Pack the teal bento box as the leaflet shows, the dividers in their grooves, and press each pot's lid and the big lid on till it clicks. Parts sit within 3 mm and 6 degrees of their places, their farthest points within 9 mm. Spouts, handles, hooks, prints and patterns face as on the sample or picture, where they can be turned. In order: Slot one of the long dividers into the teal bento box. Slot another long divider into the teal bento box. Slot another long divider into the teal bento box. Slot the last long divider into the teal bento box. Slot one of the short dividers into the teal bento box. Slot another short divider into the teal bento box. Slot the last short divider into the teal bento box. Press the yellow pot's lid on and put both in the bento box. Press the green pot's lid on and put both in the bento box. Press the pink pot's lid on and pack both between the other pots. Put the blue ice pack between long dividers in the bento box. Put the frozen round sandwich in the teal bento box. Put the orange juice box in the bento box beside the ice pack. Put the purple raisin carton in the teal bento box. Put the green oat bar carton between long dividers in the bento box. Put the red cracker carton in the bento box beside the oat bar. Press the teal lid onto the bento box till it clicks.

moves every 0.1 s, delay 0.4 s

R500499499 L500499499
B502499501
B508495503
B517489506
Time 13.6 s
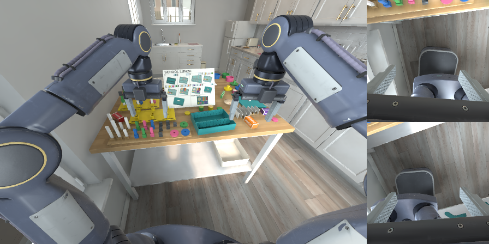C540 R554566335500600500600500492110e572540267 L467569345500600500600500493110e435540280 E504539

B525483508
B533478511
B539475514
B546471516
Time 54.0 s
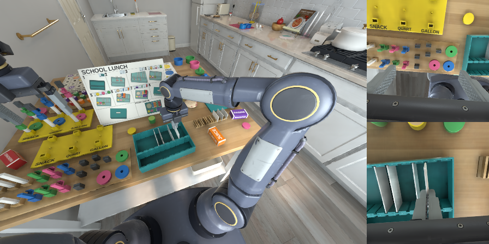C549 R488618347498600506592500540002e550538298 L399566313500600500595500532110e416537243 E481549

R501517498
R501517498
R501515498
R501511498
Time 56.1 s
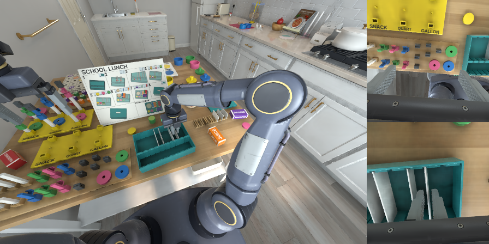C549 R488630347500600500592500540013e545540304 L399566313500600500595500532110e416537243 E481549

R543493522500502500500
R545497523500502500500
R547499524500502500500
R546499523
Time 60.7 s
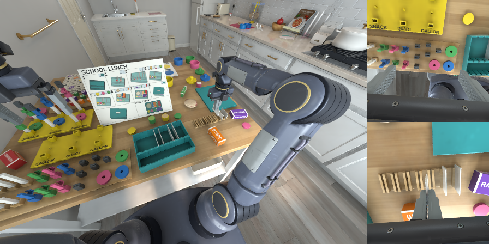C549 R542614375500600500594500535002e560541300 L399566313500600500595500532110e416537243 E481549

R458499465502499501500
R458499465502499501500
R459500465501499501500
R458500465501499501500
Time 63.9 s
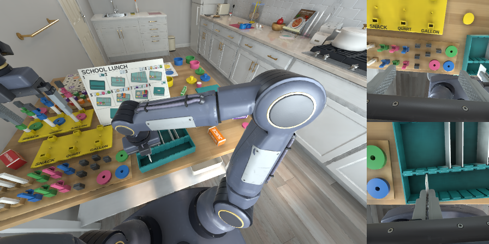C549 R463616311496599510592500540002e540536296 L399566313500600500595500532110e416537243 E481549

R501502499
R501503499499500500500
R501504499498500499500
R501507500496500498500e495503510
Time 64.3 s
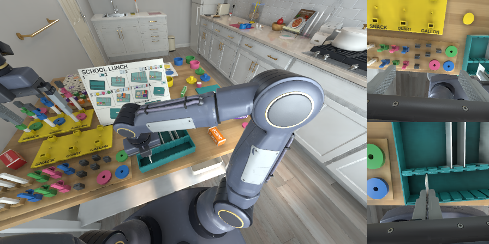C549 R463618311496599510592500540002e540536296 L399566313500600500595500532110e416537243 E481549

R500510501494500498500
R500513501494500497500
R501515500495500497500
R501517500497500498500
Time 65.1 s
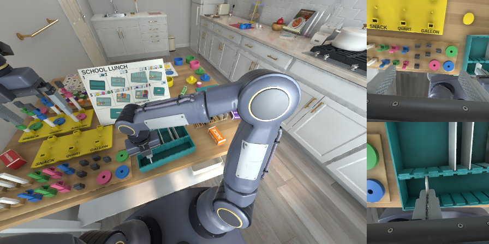C549 R462624312500600502591500540002e535538301 L399566313500600500595500532110e416537243 E481549

R501504499
hold
hold
R501504499499500500511
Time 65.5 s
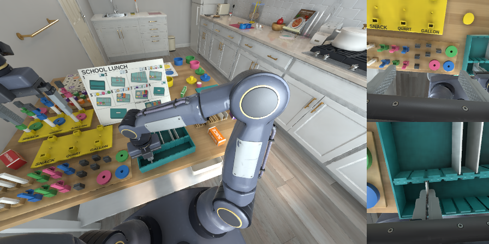C549 R462630312500600500592499540002e533539303 L399566313500600500595500532110e416537243 E481549

hold
hold
hold
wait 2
R501496499
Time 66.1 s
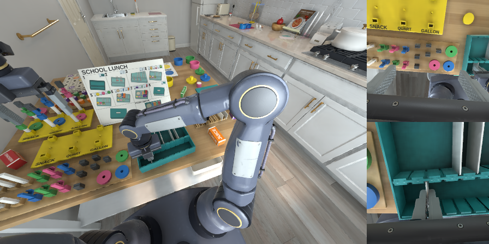C549 R462630312500600500591500540002e533539303 L399566313500600500595500532110e416537243 E481549

R501490500
R503482502501500501507
R508474504
R518474512500501500500
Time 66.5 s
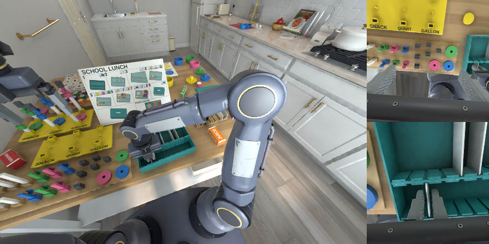C549 R463631312500600500592500540013e533539303 L399566313500600500595500532110e416537243 E481549

R530481522
R541489530
R546495533
R547499534500501500500
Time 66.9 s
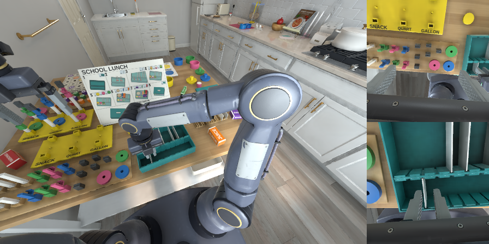C549 R465623313500600500592500540020e537538301 L399566313500600500595500532110e416537243 E481549

R546500534
R545499534500501499500
R547499535500502499500
R546499534
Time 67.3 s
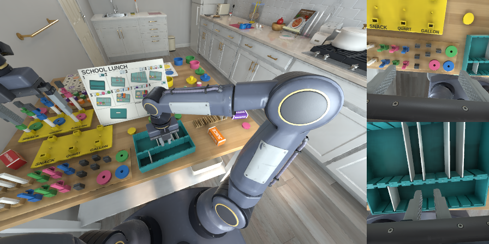C549 R482619326500600500592500539020e549537297 L399566313500600500595500532110e416537243 E481549

R546499534501501500500
R545499534501501500500
R546500534
R547500534500501499500
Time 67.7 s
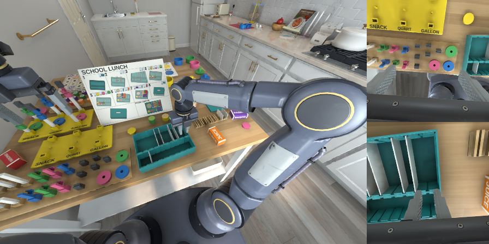C549 R501619341500600499593500537020e557538293 L399566313500600500595500532110e416537243 E481549

R545499533
R546499535500501500500
R546499534501502500500
R544500533
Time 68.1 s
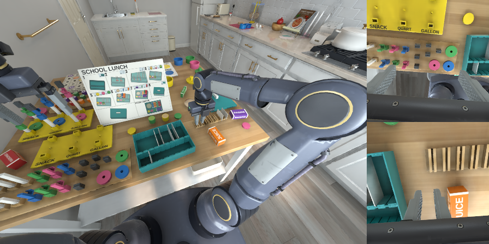C549 R518618354500600500593501536020e561538292 L399566313500600500595500532110e416537243 E481549

R540499530
R531499523
R522499516
R511500507
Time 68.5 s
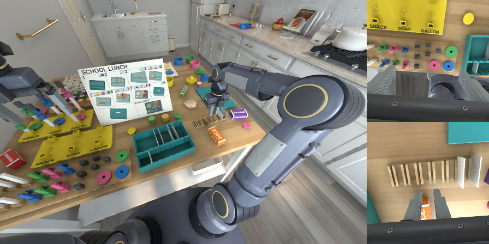C549 R540618371500600500594500534020e561540297 L399566313500600500595500532110e416537243 E481549

R504500502
R500499500
R499499500500500500500
R500499499
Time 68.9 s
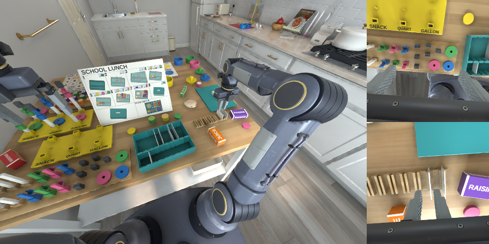C549 R552618380500600500594500534020e562542303 L399566313500600500595500532110e416537243 E481549

hold
R500502499
R500507499
R500514500
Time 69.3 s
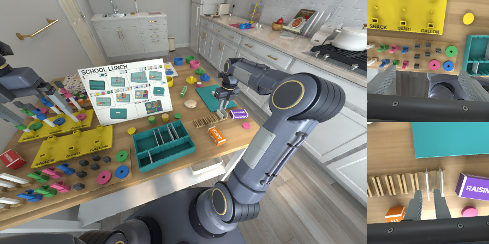C549 R552618380500600500594500534020e562543304 L399566313500600500595500532110e416537243 E481549

R500521500
R500522500500499500500
R500517499
R500509499
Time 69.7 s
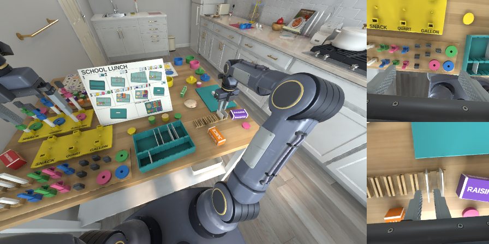C549 R552621380500600500594500534020e562543304 L399566313500600500595500532110e416537243 E481549

R500503499
hold
hold
R500499499501500500492
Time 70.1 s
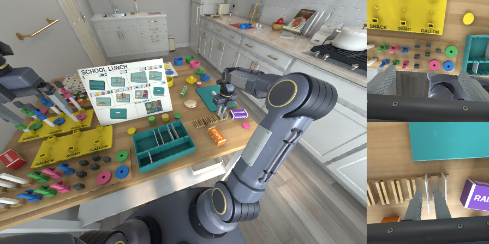C549 R552629380500600500594500535020e561544307 L399566313500600500595500532110e416537243 E481549

hold
hold
hold
R500499499500500500495
hold
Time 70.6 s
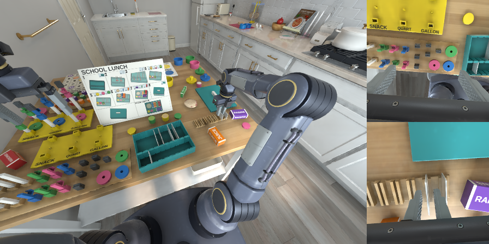C549 R552629380500600500594500535020e562544307 L399566313500600500595500532110e416537243 E481549

R500499499500500500497
hold
hold
hold
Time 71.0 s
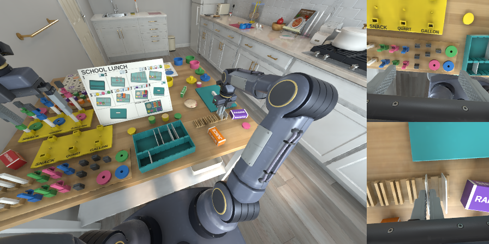C549 R552629380500600500594500535003e562544307 L399566313500600500595500532110e416537243 E481549

hold
hold
R499499499
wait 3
R500493499
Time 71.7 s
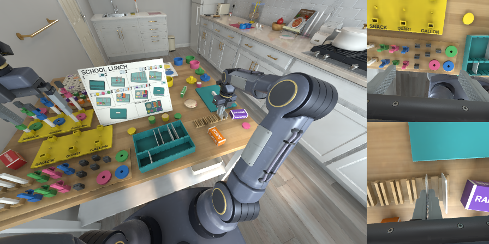C549 R552629380500600500594500535002e562544307 L399566313500600500595500532110e416537243 E481549

R500486499
R500474499
R499465498
R492466492
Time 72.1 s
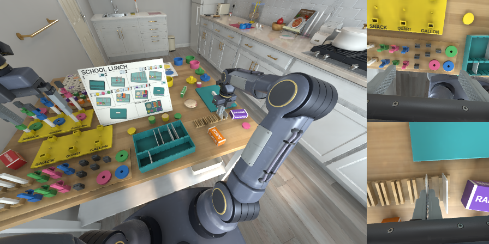C549 R552629380500600500594500535002e561544307 L399566313500600500595500532110e416537243 E481549

R482474484
R471484475
R462491467501499501500
R457496463502499501500
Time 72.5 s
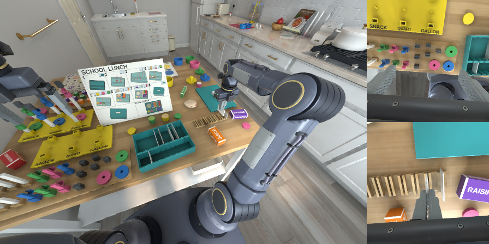C549 R552620380500600500594500535002e561543304 L399566313500600500595500532110e416537243 E481549

R457498463502499501500
R456499464502499501500
R456500464
R457500463501499501500
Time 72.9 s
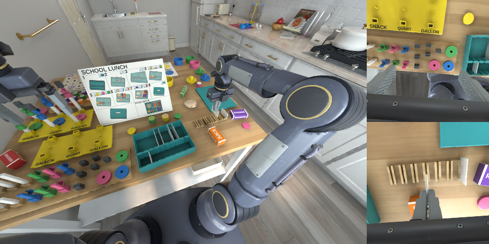C549 R538612369500600502593500536002e562540296 L399566313500600500595500532110e416537243 E481549

R458499464502499501500
R457499464502499502500
R456499463
R456500463501499501500
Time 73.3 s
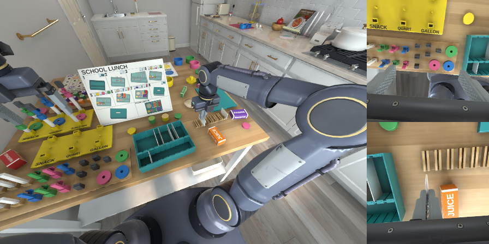C549 R519612354499600504593499537002e563538288 L399566313500600500595500532110e416537243 E481549

R457500463502499501500
R457500463502499501500
R457500464502499501500
R461502468501499501500
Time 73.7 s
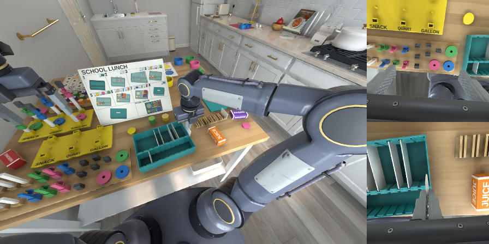C549 R501611338497600507593500538002e562537286 L399566313500600500595500532110e416537243 E481549

R467505472
R478507479
R488507488
R496504495
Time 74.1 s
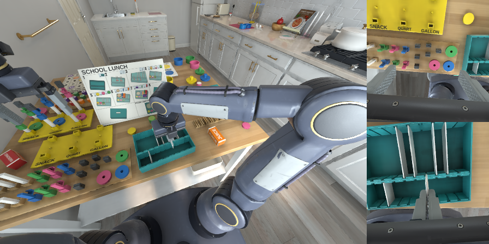C549 R483612323497599510592499539002e557537290 L399566313500600500595500532110e416537243 E481549

hold
hold
hold
hold
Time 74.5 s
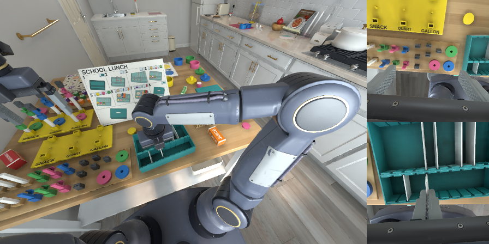C549 R474615316496599510592500539002e550536293 L399566313500600500595500532110e416537243 E481549

R501500500
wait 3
R501503499
R501505499501500501500
R501506499
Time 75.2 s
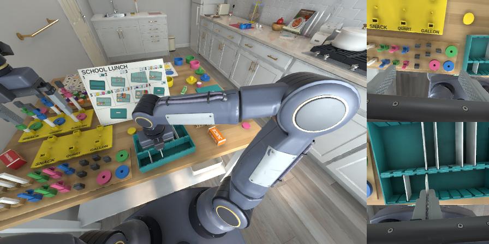C549 R474615316496599510592500540002e550536294 L399566313500600500595500532110e416537243 E481549

R501504499
R501503499
R501502499
R501502498
R501503498
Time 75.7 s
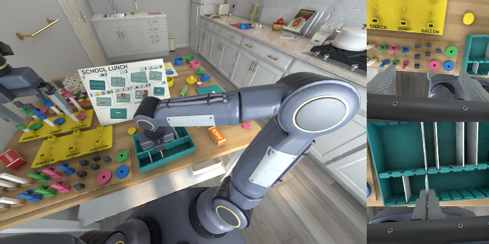C549 R474617316495599511592500539002e550536293 L399566313500600500595500532110e416537243 E481549

R500503499499499499500
R500504499
R500507500496500498500
R500510501494500498500
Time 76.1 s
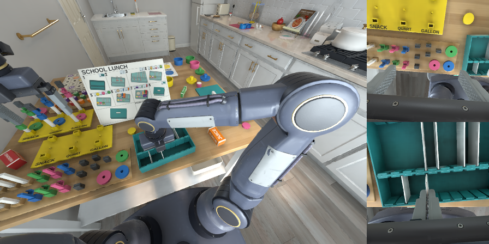C549 R474618316495599511592500539002e550536294 L399566313500600500595500532110e416537243 E481549

R500513501493500498500
R500515500494500498500
R501516499
R501516499
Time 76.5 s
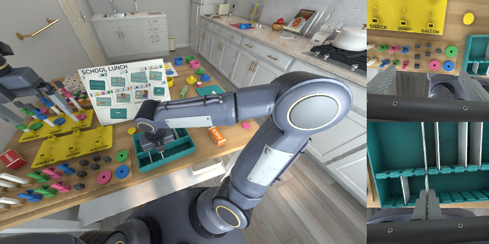C549 R474620316497600508592500540002e548537295 L399566313500600500595500532110e416537243 E481549

R501514499
R501511499
R501507499
R501505499
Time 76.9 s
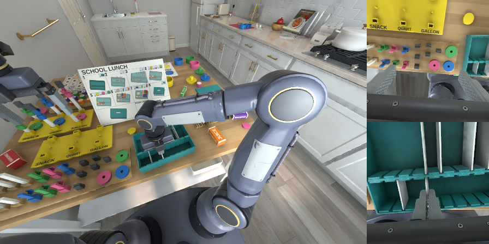C549 R474625317500600501592500540002e545538299 L399566313500600500595500532110e416537243 E481549

hold
hold
R501504499500501500511
hold
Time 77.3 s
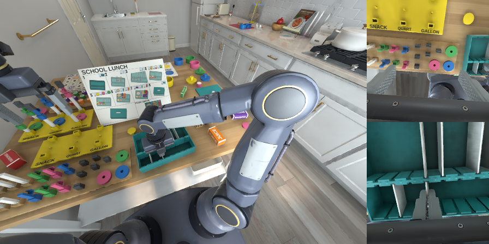C549 R474630317500600501591500540002e543538300 L399566313500600500595500532110e416537243 E481549

hold
R501504499500500500500
hold
hold
R501495499
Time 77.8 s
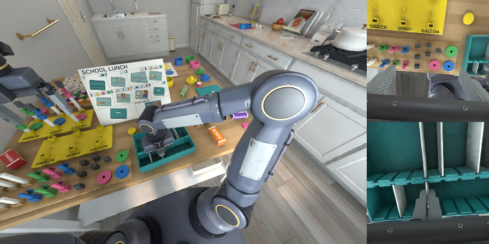C549 R474630317500600500592500540002e543538301 L399566313500600500595500532110e416537243 E481549

R500490499
R502482501500500500507
R506475504
R516475511
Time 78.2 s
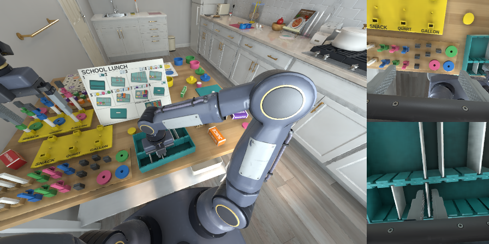C549 R474631317500600500592500540013e543538301 L399566313500600500595500532110e416537243 E481549

R528481520
R538488529500501500500
R543494533
R545498534500501500500
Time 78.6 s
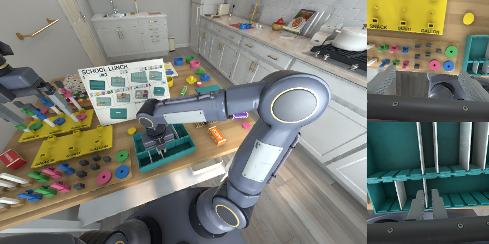C549 R476623318500600500592500540013e546538299 L399566313500600500595500532110e416537243 E481549

R545500533
R545500533501501500500
R545499534
R545499534501502499500
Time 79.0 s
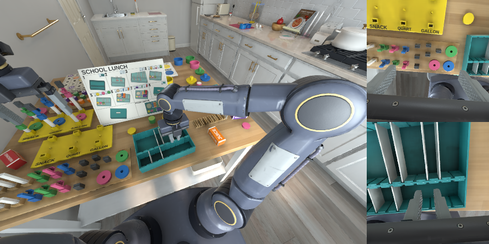C549 R491618330499600500592500539020e555537293 L399566313500600500595500532110e416537243 E481549

R544499533500502499500
R545499534
R544500533500501500500
R544500533
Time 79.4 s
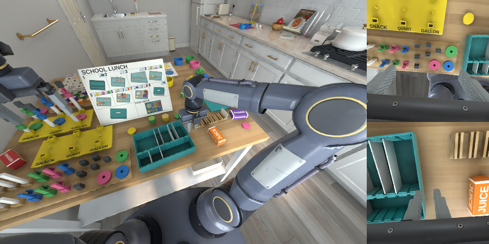C549 R508618343499600500592501538020e561538289 L399566313500600500595500532110e416537243 E481549

R544499534501501500500
R544499534
R543500533500501499500
R542499531
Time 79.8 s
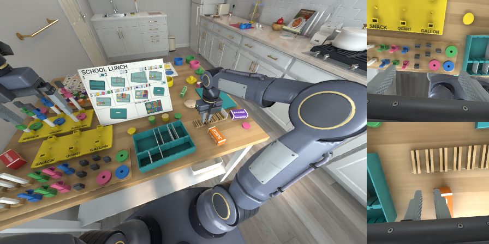C549 R529618359499600500593501536020e562538291 L399566313500600500595500532110e416537243 E481549

R538499529501501500500
R530499522501501500500
R520499514
R510499508
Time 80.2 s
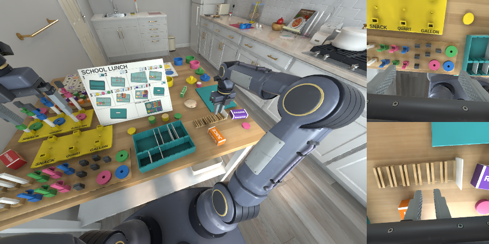C549 R545618372500600500594500535020e562540298 L399566313500600500595500532110e416537243 E481549

R504499503
hold
hold
hold
